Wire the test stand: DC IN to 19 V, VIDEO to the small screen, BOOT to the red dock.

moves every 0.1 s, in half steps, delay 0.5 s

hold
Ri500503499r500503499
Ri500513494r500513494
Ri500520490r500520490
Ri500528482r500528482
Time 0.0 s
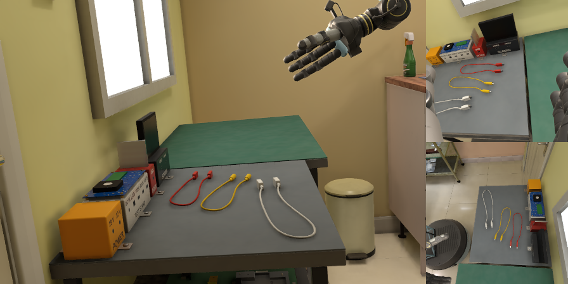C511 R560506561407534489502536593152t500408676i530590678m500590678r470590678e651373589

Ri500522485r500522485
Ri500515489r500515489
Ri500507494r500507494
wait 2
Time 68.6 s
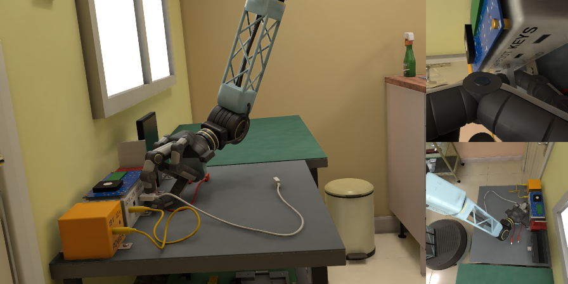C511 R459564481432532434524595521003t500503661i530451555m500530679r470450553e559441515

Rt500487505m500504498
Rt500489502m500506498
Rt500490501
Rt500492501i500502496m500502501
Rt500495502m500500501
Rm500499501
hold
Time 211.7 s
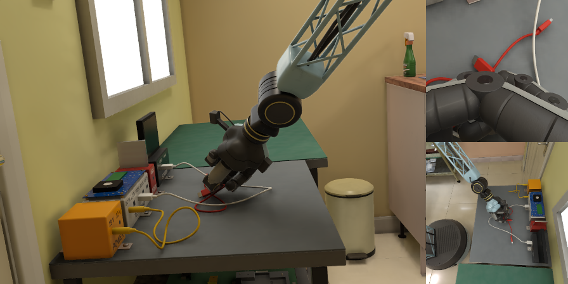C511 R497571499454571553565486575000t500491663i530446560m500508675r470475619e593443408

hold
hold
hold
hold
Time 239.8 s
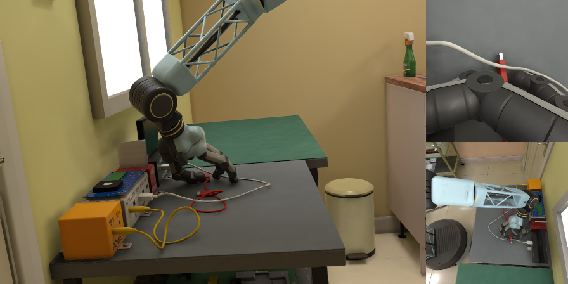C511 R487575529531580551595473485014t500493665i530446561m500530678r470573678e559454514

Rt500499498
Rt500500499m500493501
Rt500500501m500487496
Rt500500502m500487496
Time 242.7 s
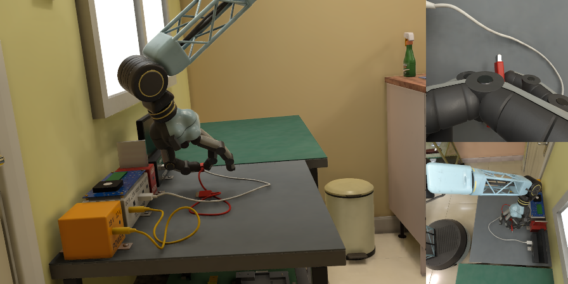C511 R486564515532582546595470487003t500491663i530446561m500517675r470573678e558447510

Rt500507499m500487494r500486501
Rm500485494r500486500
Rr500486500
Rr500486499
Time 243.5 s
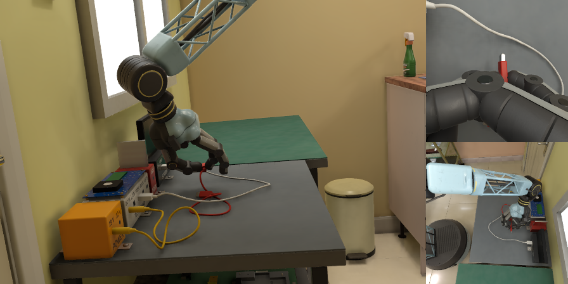C511 R486564515533582546594470487002t500496666i530446561m500521676r470552680e558448510

R500480494491492510500
R496476493485488516500
R497484489479484521500
R496490486476482524500
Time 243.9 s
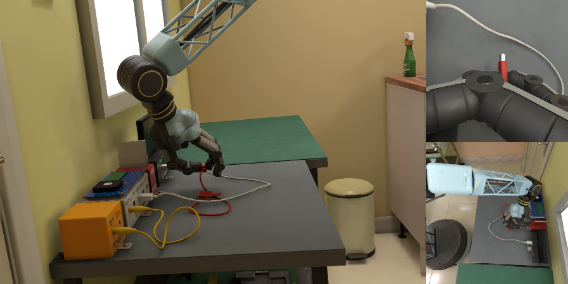C511 R486564515533582546594470487002t500496666i530446561m500521676r470539679e558448510

R498490487476482524500
R496490486476482524500
R496492486476482524500e529452565
R495492488476482524500e531458565
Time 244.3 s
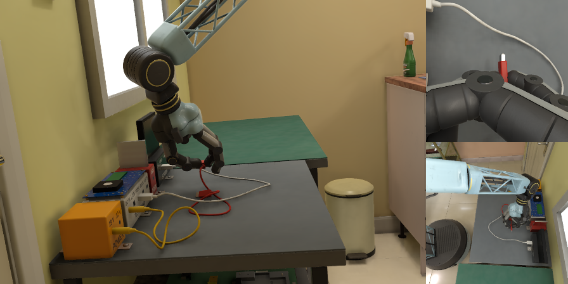C511 R485561514525587543597476493002t500496666i530446561m500521676r470536679e559438516

R495492488476482524500e531464564
R493494488476480524500
R494496486476480524500
R493496488476482524500
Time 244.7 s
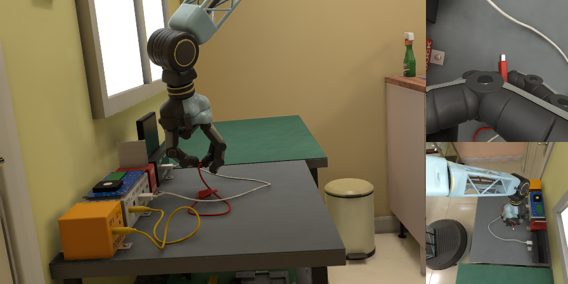C511 R484559511503595531599494509002t500496666i530446561m500521676r470536679e564423528

R493496488476482524500
R493496488476480524500
R491498487476480524500
R491500487476482524500e523514551
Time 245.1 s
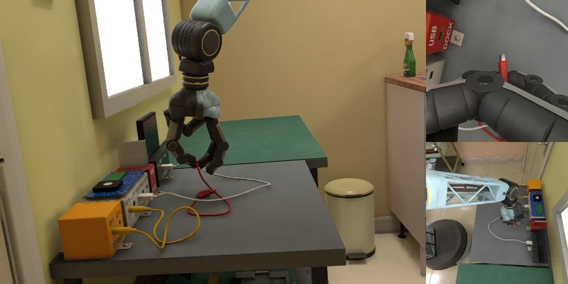C511 R483558508486598516597511521002t500496666i530446561m500521676r470536679e570415540

R491500489476482524500
R491502489476480524500
R489502486476480524500
R490504485476480524500e536580584
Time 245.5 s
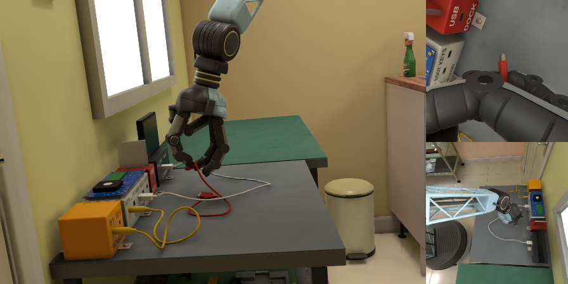C511 R481557505466594495589534532002t500496666i530446561m500521676r470536679e576412550

R489504488476482526500e542598590
R486504490476482526500e539596574
R484504483475480528500e531594557
R485508487476480526500e523586540
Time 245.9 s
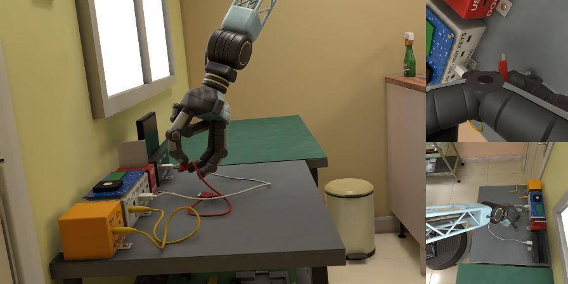C511 R479556501453584474576554536002t500496666i530446561m500521676r470536679e580415559

R485508487476482526500e509578519
R484510485476482524500e503574509
R482512484476482524500e500576500
R480516484479484523500e493578489
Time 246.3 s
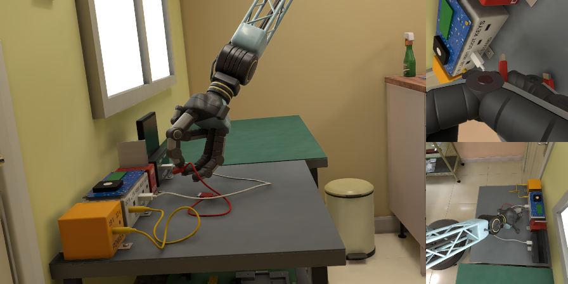C511 R476556497444570455561571535002t500496666i530446561m500521676r470536679e586431574

R477520481481486522500
R476522482488490513500
R479530487494496507500
R485518494
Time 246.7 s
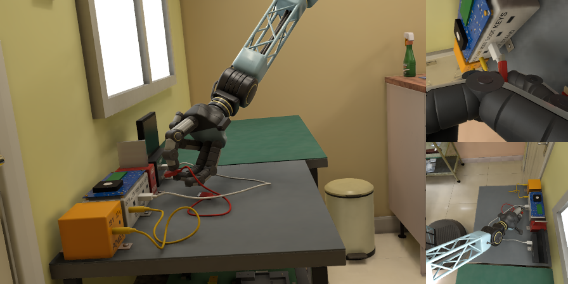C511 R473557493441550436541586529002t500496666i530446561m500521676r470536679e589446578

hold
Rr500491500
hold
Rr500493500
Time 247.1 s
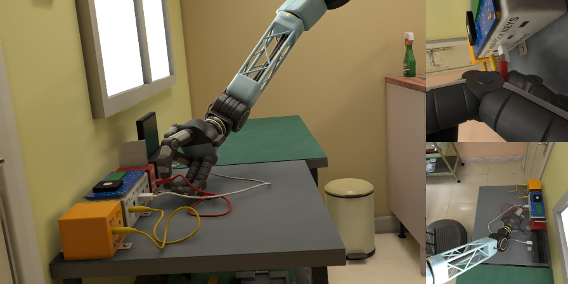C511 R469560490443534425527594521002t500496666i530446561m500521676r470536679e586460574

hold
Rr500491499
hold
Rr500494499
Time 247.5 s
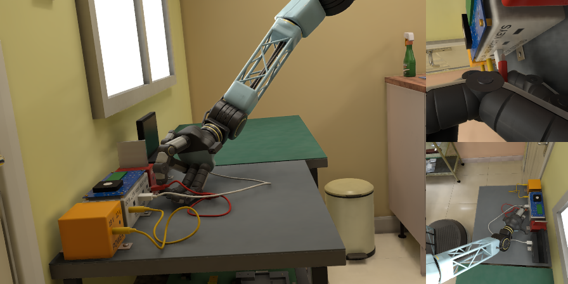C511 R467563489443531424525595520002t500496666i530446561m500521676r470534679e585464572

hold
hold
hold
hold
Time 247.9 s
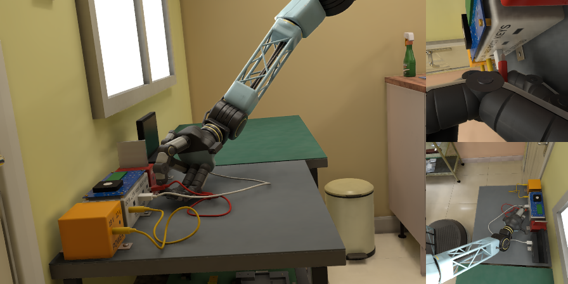C511 R467563489443531424525595520002t500496666i530446561m500521676r470526679e585464572

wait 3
R495504503502502501500
R490508505504504501500
R488508505
R489504503501502502500
R491502502
hold
hold
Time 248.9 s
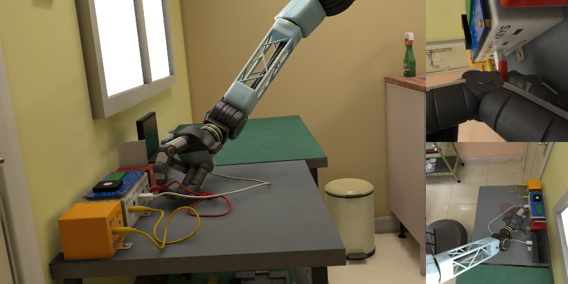C511 R466563489442532425525595520002t500496666i530446561m500521676r470520678e585464572

R502500499
hold
R500500500
R498500499
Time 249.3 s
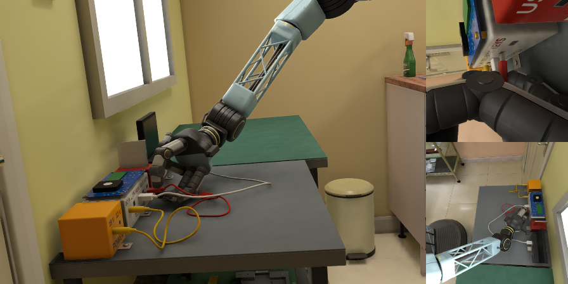C511 R464565490441532426524595521002t500496666i530446561m500521676r470520678e584466571

R496500499
R496500499
hold
hold
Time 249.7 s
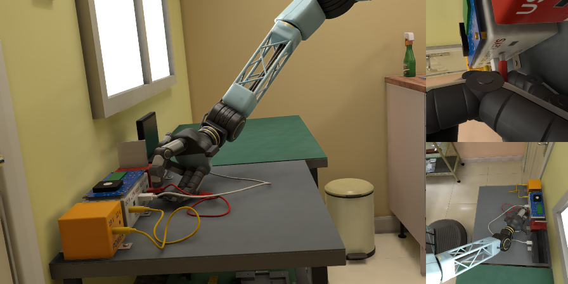C511 R464565490441532426524595521002t500496666i530446561m500521676r470520678e585466572

R498500499
R496500499
hold
hold
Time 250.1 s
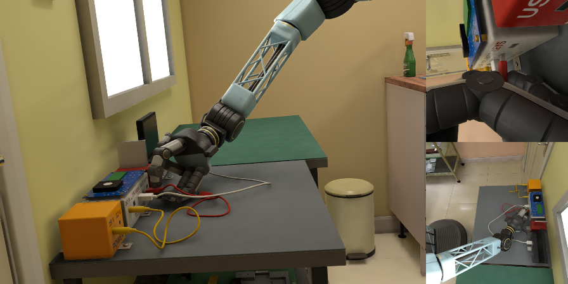C511 R463565490441532426524595521002t500496666i530446561m500521676r470520678e584466571

hold
Rr500495500
hold
hold
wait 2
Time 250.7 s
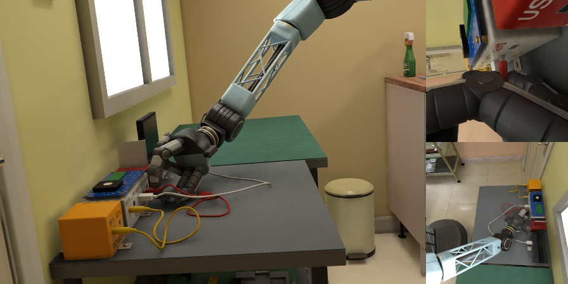C511 R463565490441532426524595521002t500496666i530446561m500521676r470520678e584466571

hold
hold
hold
hold
R494500500
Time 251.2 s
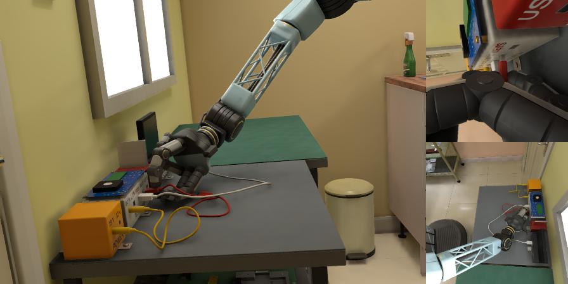C511 R463565490441532426524595521002t500496666i530446561m500521676r470515678e584466571

R489500501
R487502502
R485502502
hold
R494500500
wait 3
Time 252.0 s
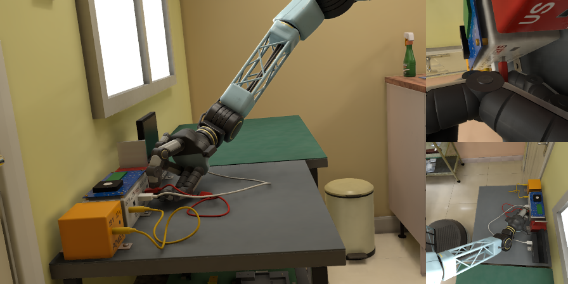C511 R462565490441532426525595521002t500496666i530446561m500521676r470515678e583466570

hold
hold
hold
hold
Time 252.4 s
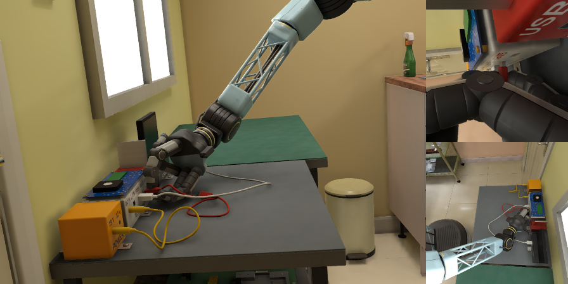C511 R461565490441532426525595521002t500495667i530446561m500521676r470515678e582466569

hold
hold
hold
hold
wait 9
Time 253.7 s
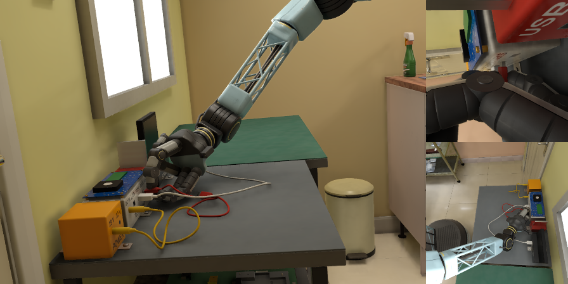C511 R461565490441532426525595521002t500495667i530446561m500521676r470515678e582466569

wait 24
R495500503
R491500503
R486500504
R486500504
R489498503
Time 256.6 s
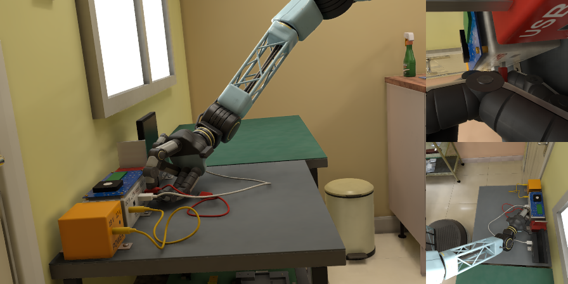C511 R461565490441532426524595521003t500495667i530446561m500521676r470515678e582466569

hold
Rr500499501
Rr500498501
Rr500497501
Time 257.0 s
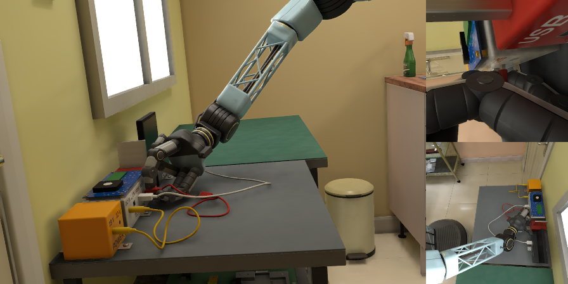C511 R460565490441532426525595521003t500495667i530446561m500521676r470515678e582466568

R487498500r500497500
R485498502r500497499
Rr500498498
hold
hold
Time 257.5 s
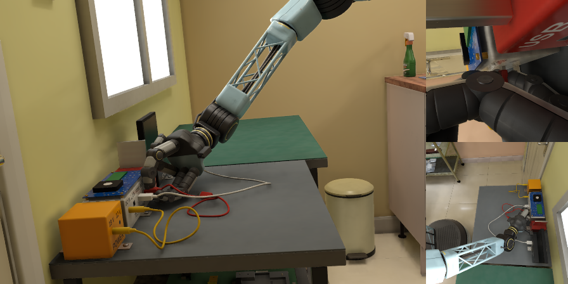C511 R460565490441532426525595521003t500495667i530446561m500521676r470515678e581466567

hold
R496498501
R500498500
R500498500
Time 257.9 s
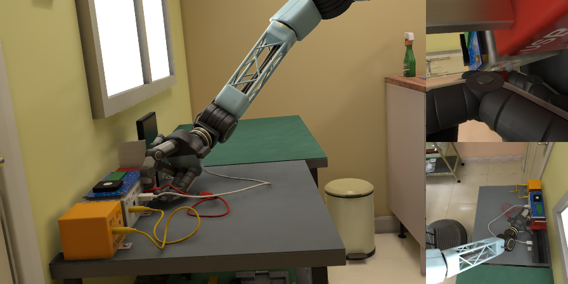C511 R459565490441532426525595521003t500495667i530446561m500521676r470514679e581466567

hold
hold
Rt500488503m500508500r500506499
Rt500491500m500510502
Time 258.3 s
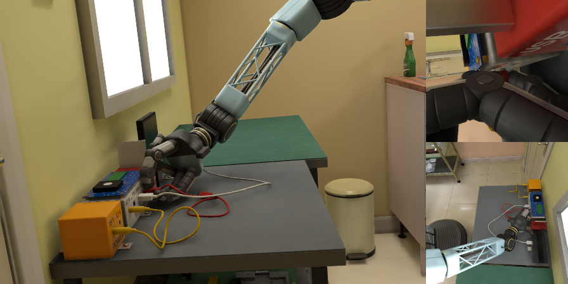C511 R459565490441532426525595521003t500495667i530446561m500521676r470514678e581466567

Rt500491500m500512503
Rt500491500m500512503r500506499
Rt500491500m500509502r500508500
Rt500491500m500506501r500509501
Rt500491499m500503500
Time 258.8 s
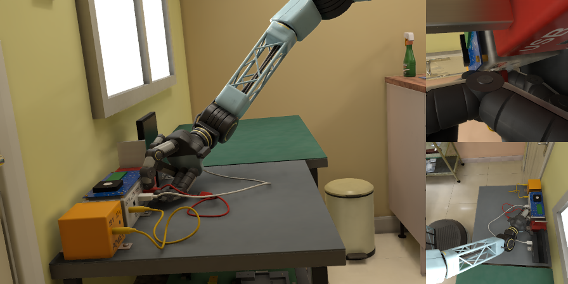C511 R459565490441532426525595521004t500495667i530446561m500522676r470515678e581466567

Rt500494499m500499500
Rt500500498m500497499
Rt500507498m500495498
Rt500512498m500494498
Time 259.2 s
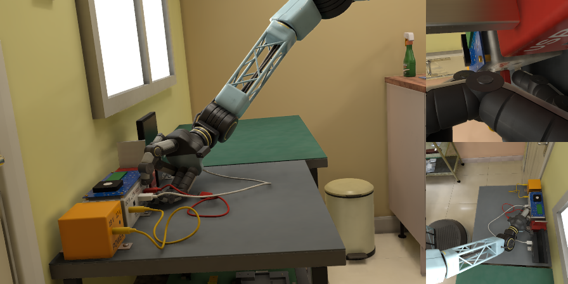C511 R459565490441532426524595521021t500486666i530446561m500530678r470522677e581466567

Rm500495498
R502500499m500497499
R511500497m500501500
R522500496502500501500m500503501
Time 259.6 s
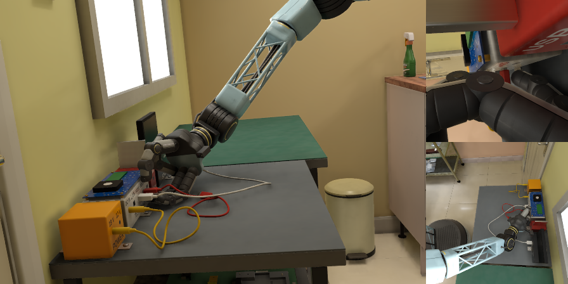C511 R459565490441532426524595521026t500479665i530446561m500528678r470528678e581466567

R528500496512498501500m500506502
R528500496522496502500m500508503
R521498494530494503500m500505502
R515498492534494504500m500499500r500501501
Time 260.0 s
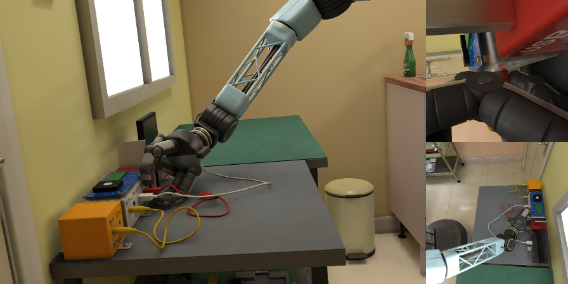C511 R459565490441532426525595522011t500490663i530446561m500524676r470528678e581466567

R509498492536494504500m500497498
R506498493537494503500
R502498494537494503500m500498499r500503501
R502498494536494504500r500501500
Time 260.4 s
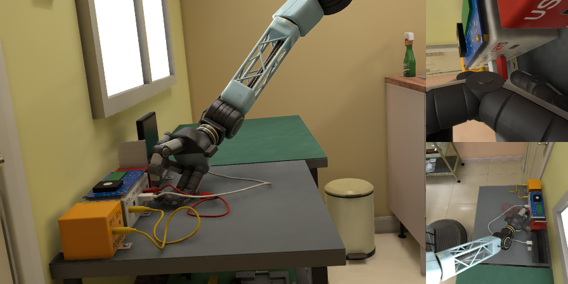C511 R464565490441538428523593530014t500491663i530446561m500529678r470528678e583462571

R502500494534494504500
R501498496535496502500m500500501
R500500492537496503500
R500500494536494504500e479462465
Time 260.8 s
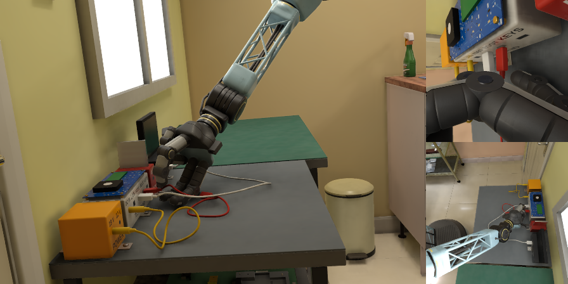C511 R466565488443553438519583553013t500491663i530446561m500527677r470528678e582452570

R502500494536494504500
R502500494536494504500
R504502495537496503500e471448437
R501502496537496503500e467442421
